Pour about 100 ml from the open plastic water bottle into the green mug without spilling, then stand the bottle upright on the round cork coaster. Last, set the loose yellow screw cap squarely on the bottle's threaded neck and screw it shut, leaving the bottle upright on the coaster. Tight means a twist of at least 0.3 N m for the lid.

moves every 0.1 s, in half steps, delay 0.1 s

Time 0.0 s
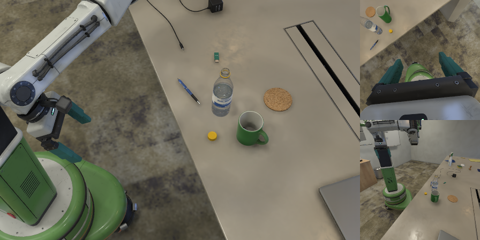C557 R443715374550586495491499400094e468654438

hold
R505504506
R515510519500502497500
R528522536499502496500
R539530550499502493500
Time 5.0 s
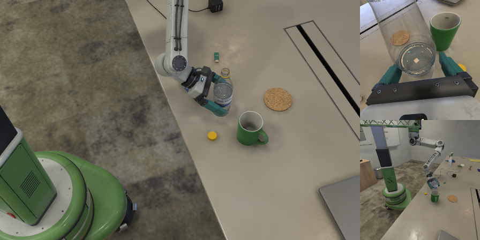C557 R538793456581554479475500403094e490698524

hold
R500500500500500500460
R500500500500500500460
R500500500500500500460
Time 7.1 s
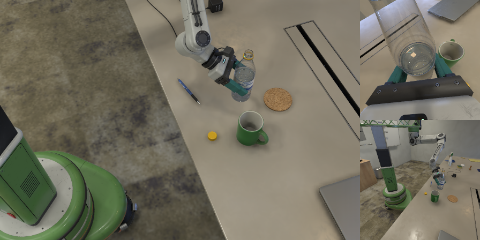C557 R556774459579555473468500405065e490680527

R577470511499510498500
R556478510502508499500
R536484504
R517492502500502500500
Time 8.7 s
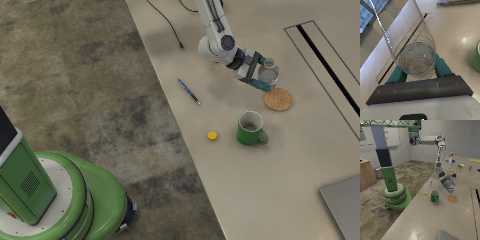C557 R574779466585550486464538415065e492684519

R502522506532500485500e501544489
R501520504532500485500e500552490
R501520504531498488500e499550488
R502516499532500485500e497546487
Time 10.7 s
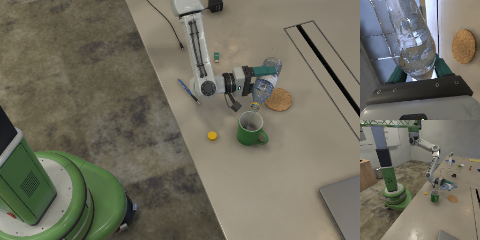C557 R575776467599503517498600495065e492708503

R500490500508500497500
R500494500
hold
hold
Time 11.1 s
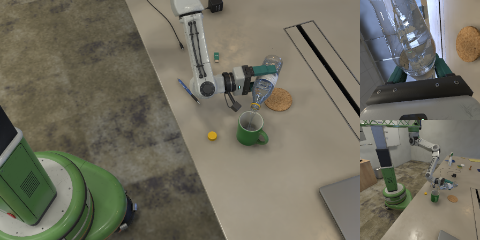C557 R575774467599500517500600500065e493707502

hold
hold
hold
hold
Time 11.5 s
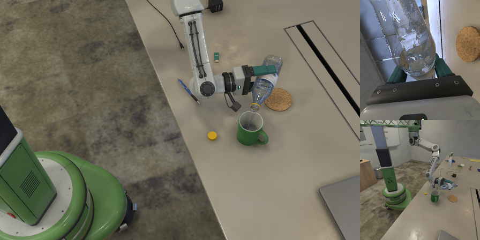C557 R575774467599500517500600500065e493707502

hold
R500498500
hold
hold
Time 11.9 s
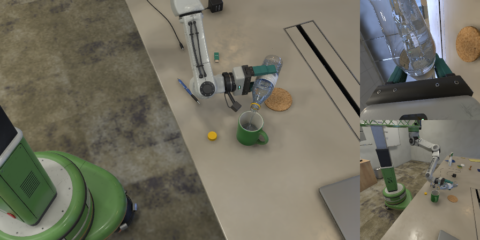C557 R575774467599501517500600500065e493707502

hold
hold
hold
hold
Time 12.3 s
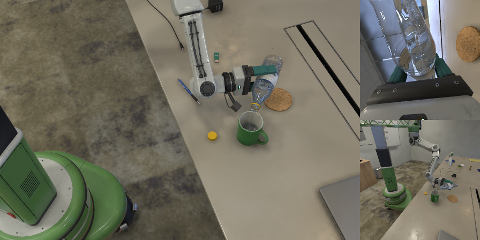C557 R575774467599501517500600500065e493707502

hold
hold
hold
hold
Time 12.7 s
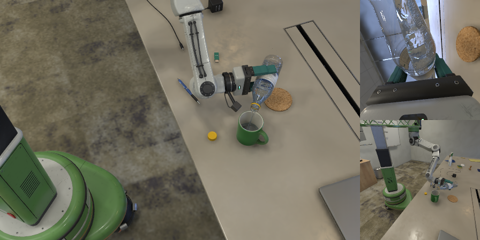C557 R575774467599501517500600500065e493707502

hold
hold
hold
R500504500496500501500
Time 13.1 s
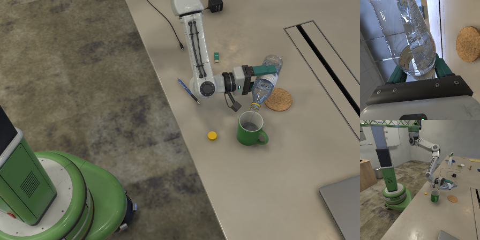C557 R575774467599501517500600500065e493707502

R500510500491500502500
R500518500487500505500
R500524500481500508500
R500530500473500511500
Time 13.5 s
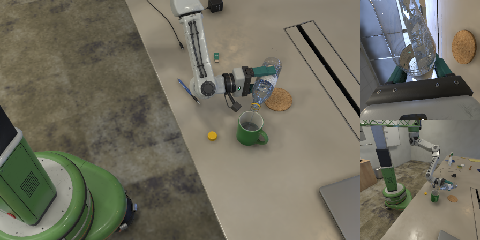C557 R575777467598504517497600492065e492708503

R498534497470500513500
R496532495467500516500
R496528495465500514500
R499520498465500514500
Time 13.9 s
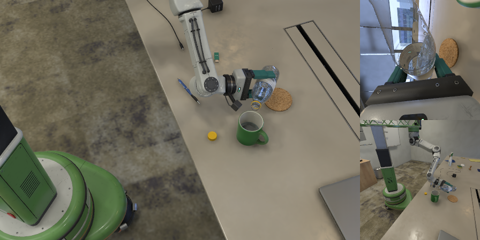C557 R574784466597518515487594470065e491711507

R501514502467500513500
R502504506467500513500
R502498509467502513500e497484538
R503492508468502515500e497480538
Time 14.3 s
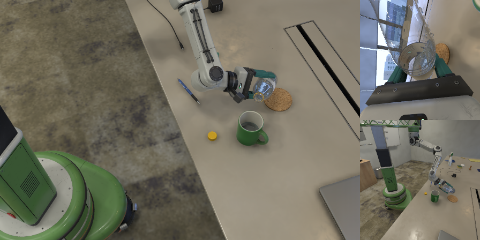C557 R575787467595531509478582448065e490711515

R502490506468500515500
R500488503468500515500
R500484500467500513500
R500478497467500513500
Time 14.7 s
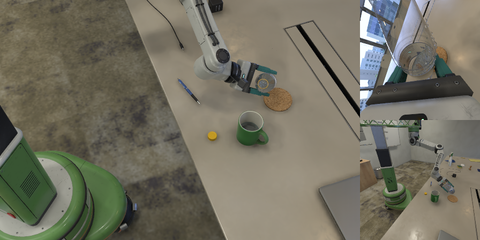C557 R575785468591542500470565430065e489708523

R499474496467500513500
R496472495467500513500
R498472494467500513500
R504472492467498513500
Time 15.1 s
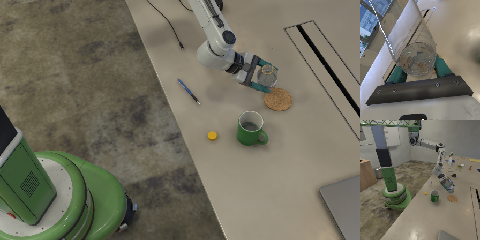C557 R575780467586549489465542417065e486705531

R511476491467494513500
R515478490466490512500
R519480492466488512500
R529490498467484510500
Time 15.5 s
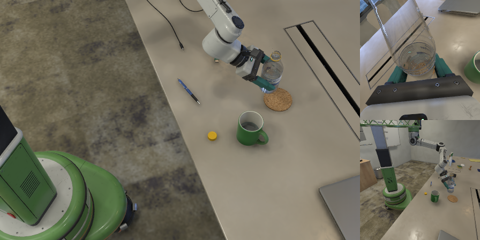C557 R577775465582553480467517407065e485703535

R541502504472478509500
R547528511484476505500
R548544516494478499500
R530548512
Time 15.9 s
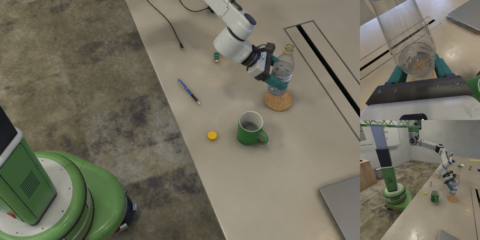C557 R586778466582555484481500402064e486707531

R509536505500496500500
R498520501
hold
hold
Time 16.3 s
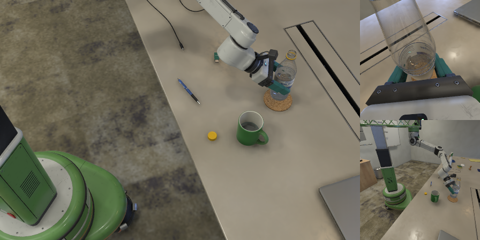C557 R588785467583555487484499401065e486713526

hold
hold
hold
hold
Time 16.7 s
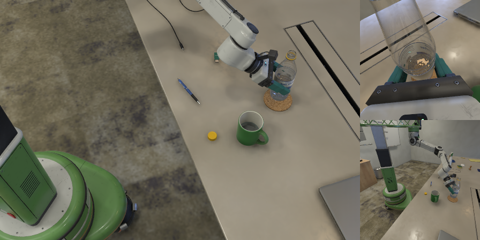C557 R588785467583555487484500401065e486713526

hold
R498512501
R498524501
R497528500
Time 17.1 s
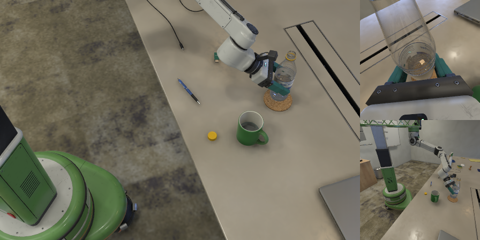C557 R588787467583555487484500401065e486713525

R497522500
R497518500
R500514500502498499524
R499508498
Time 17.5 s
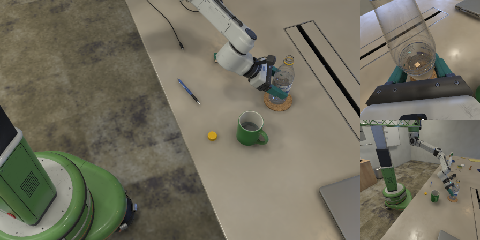C557 R588791468583555487485500401065e486717524

R499502498500500500500
hold
hold
hold
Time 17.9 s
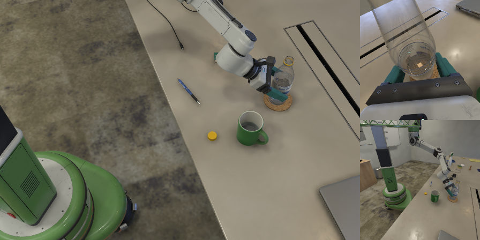C557 R588792467583554487485500401081e485718523

hold
hold
hold
hold
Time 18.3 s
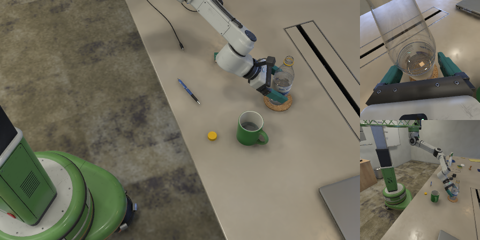C557 R588792467583554487485500401089e485718523

R484492502
R467486506
R446478509
R431472509
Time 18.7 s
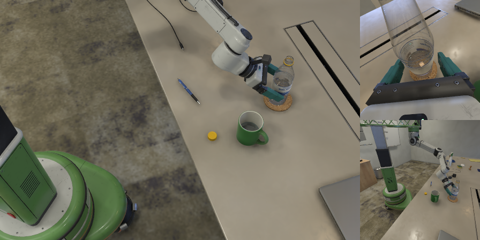C557 R583790468583554487485500401089e484718527

R414472501500502500500
R405478488501506502467
R403494464501510504500
R408508447501514504500
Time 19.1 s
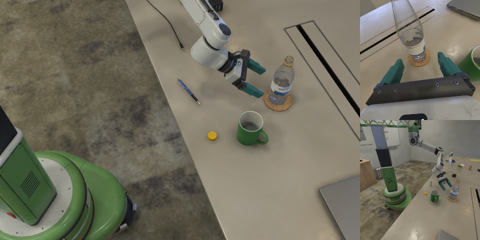C557 R565785467582555485482500402089e478717540

R409518436501518504500
R412516437501518504500
R412516437501516504500
R411518435501516504500
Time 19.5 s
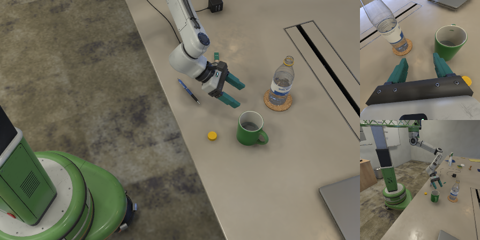C557 R546788455578558476470500404062e476720542

R411518435501518504500
R414516438501518504500
R420514443502514503500
R432512452502512503500
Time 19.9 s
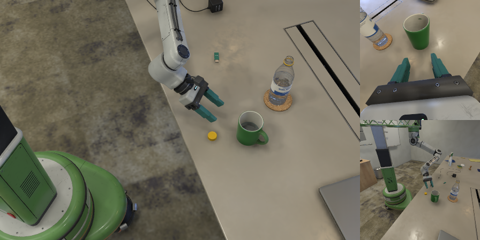C557 R528792442573560467459500409056e475725539

R450508465501510504500
R467506477500506503500
R483504488
R493502495500502500500
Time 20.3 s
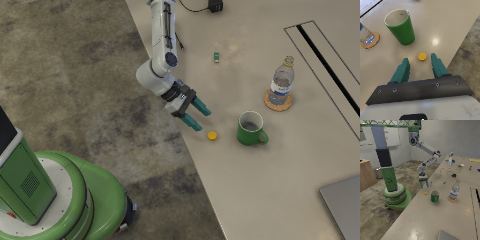C557 R518794435570562463454500411056e476728535

hold
hold
R512510496
R523524490
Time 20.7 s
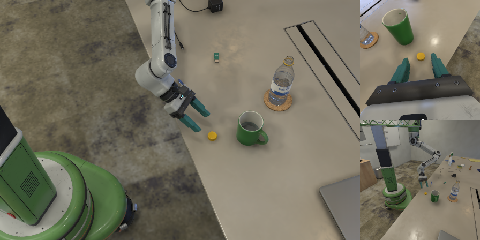C557 R518794435570562463453500412056e476728535

R530536484
R532538483
R527534486
R520524490
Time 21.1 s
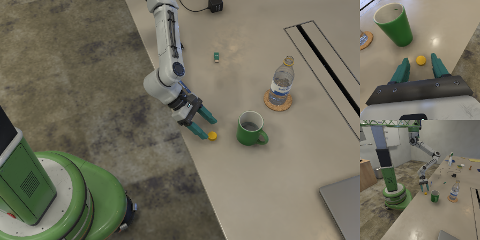C557 R524801431570562463453500412056e477731530

R515518493
R512516493
hold
R502502499
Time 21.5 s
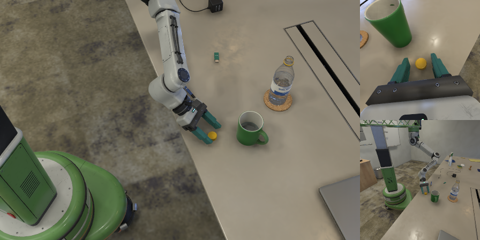C557 R527805430570562463453500412056e477732527

hold
R500500500500500500460
R500500500500500500460
R500500500500500500460
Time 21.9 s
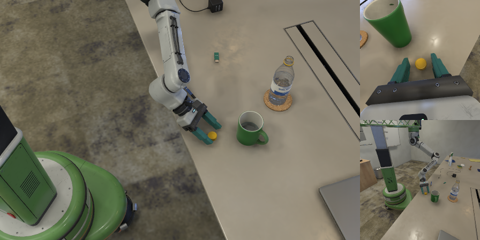C557 R527806430570562463453500412056e477733527

hold
hold
R500498500500500500460
R500498500500500500462
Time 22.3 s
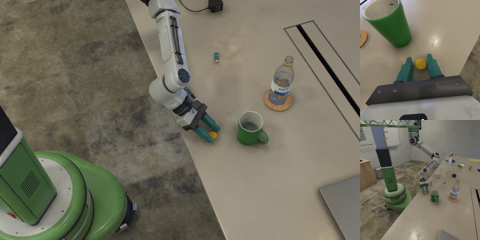C557 R527806430570562463453500412033e477733527

hold
hold
hold
hold
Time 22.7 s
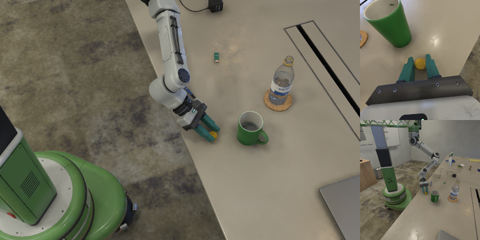C557 R528805430570562463453500412031e477732527

hold
R500482500
R503462500500498500500
R511438504500490500500
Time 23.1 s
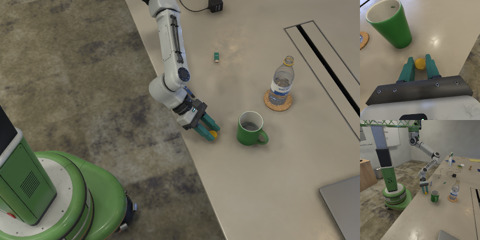C557 R528803430570561463453500412031e477732527

R521424511500482500500
R532424518500472500500
R540434525500466500500
R544440527502462499500
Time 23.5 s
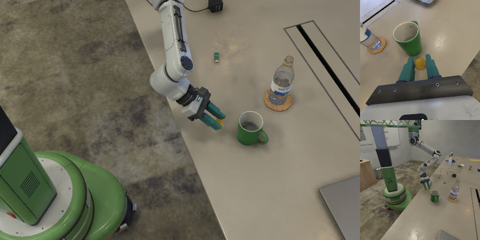C557 R533788433574562474467499405031e480726528

R545444525502460499500
R544446524500460500500
R543444525500460500500
R542444528502460499500
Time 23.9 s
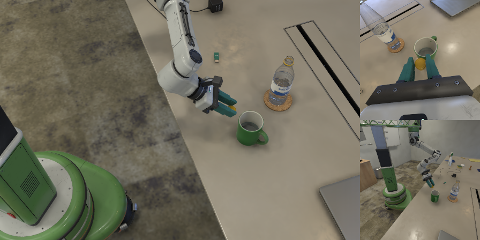C557 R542777438579562496495500400031e483724523

R541444526500460500500
R541444526500460500500
R541444526502460499500
R540444525502462499500
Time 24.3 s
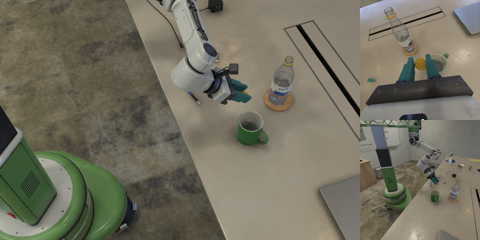C557 R551765444576562519524500403031e487720515

R540444525500462500500
R539446528500460500500
R541448526502460499500
R545452528502460499500
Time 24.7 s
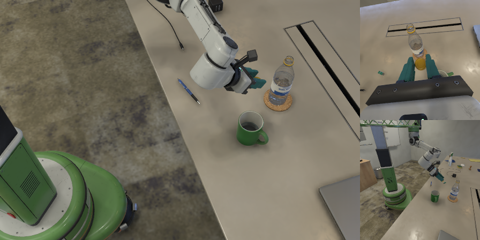C557 R559753450568562540551500414031e491714506

R551458529499462498500
R557474531499466498500
R557490531500470500500
R547502527500478500500
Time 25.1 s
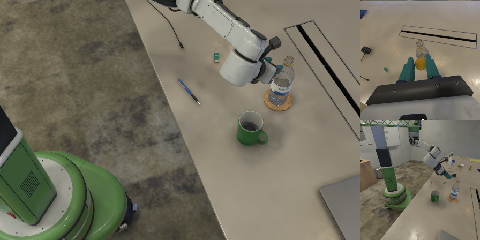C557 R571747456555562557572500431031e493707495

R535504518502486499500
R519502511
hold
hold
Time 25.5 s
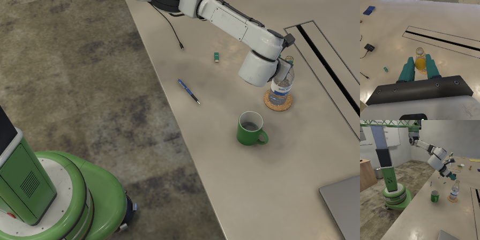C557 R577747459549561562578500438031e493704486

hold
R506502508506500495500
R512506516514500489500
R520508522520500484500
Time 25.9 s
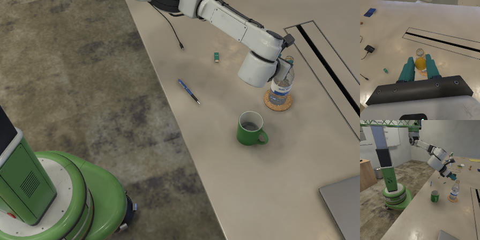C557 R578748460551558563578500437031e493704486

R524508527522500480500
R523506530522500480500
R521504527520500484500
R516502520513500490500
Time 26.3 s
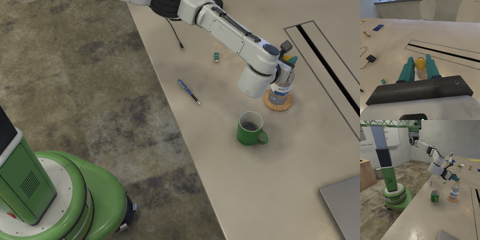C557 R582749466557541571578500438031e492707484

R512502516
R510502513502500499500
R506502508498500501500
R504504505491500507500
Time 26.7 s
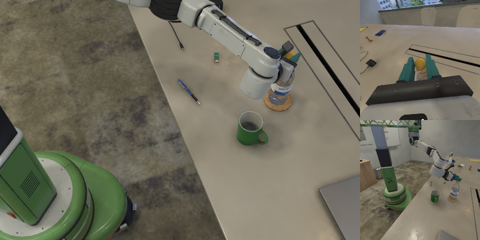C557 R585750469558536573578500438031e492708483

R502504506483500514500
R502504503478500517500
R501504502476502518500
R499504498476502518500
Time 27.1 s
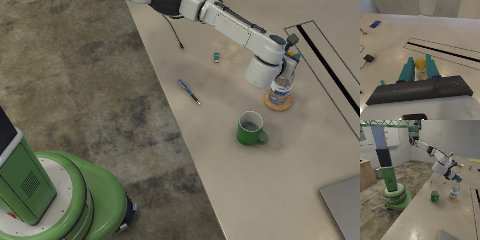C557 R585751470554550568578500438031e492706485

R499504498480500516500
R498506497487500510500
R498508497
R499508498502500499500
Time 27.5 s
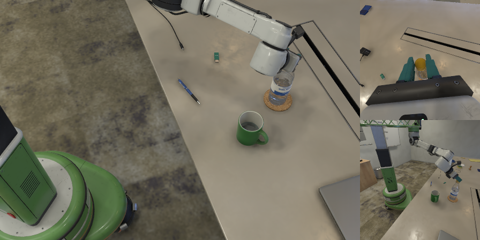C557 R585752470549563560578500437031e493705488

R499506498
hold
R500504500502500499500
hold
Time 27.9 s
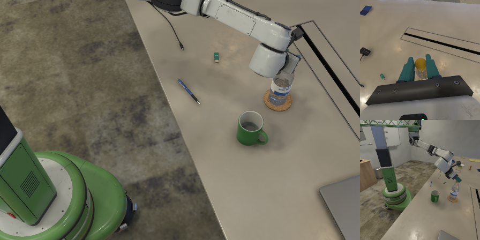C557 R585753469549562561578500437031e493705488

hold
R500504503
R500506503500504500500e501500512
R501510502498514501500
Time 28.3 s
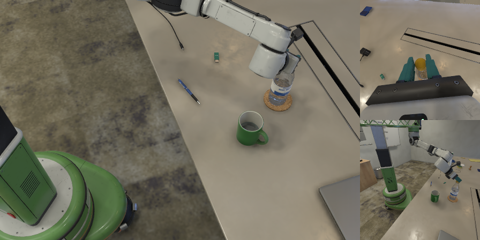C557 R585753469550562561578500437031e493705487

R502512499497526502500
R502512499498538501500
R502514499498544501500
R500514500497546502500
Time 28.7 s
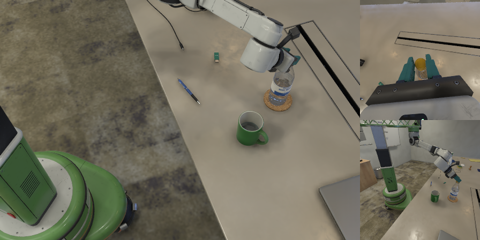C557 R585753469561562550563500422031e493707498

R499514498498548504500
R500516497500548503500
R500516497500548503500
R500516497498548504500
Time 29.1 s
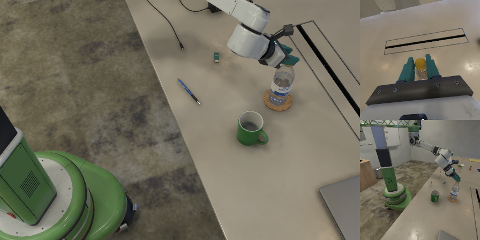C557 R586753468574562527534500406031e490711515

R499518498498548504500
R498518497500548503500
R498518497500548503500
R498518497501548504500
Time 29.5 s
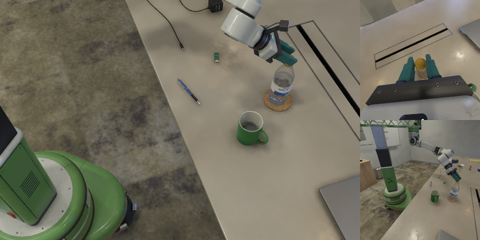C557 R586753468579561500501500400031e485713529

R498520497501548504500
R498520497501548504500
R498520497501544504500
R499520498501534504500
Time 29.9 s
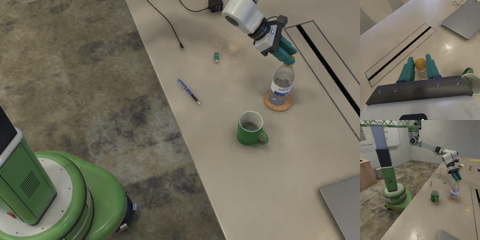C557 R586753467575562474467500405031e481713537

R497518500501522504500
R497518500
hold
hold
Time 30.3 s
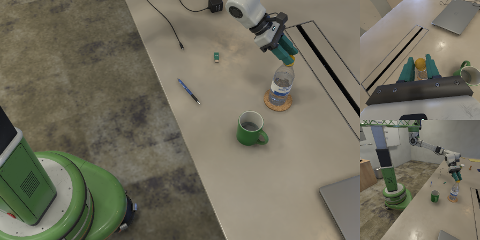C557 R586753467571562465455500410031e480713540

R500510500e503494498
R500502500501500502516e503490500
hold
R500500500
